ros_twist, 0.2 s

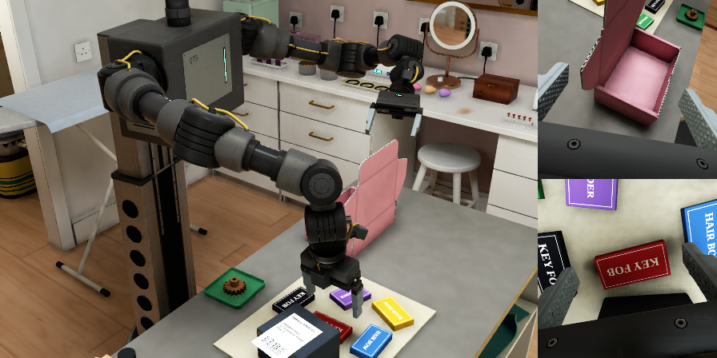R 655 -359 73, 3 17 -99, 98 -18 0, 103. L 582 177 224, 10 -86 -50, -99 -12 0, 110. Base. Camera 1028 -1274 881, -44 77 -47, 88 48 -2

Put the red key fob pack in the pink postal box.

right_twist: {linear: {x: -0.004, y: -0.019, z: -0.121}, angular: {x: 0.02, y: 0.02, z: 0.14}}
right_gripper: {position: 0.103}
left_twist: {linear: {x: 0.000, y: 0.000, z: 0.000}, angular: {x: 0.00, y: 0.00, z: 0.00}}
left_gripper: {position: 0.110}
cmd_vel: {linear: {x: 0.000, y: 0.000}, angular: {z: 0.00}}
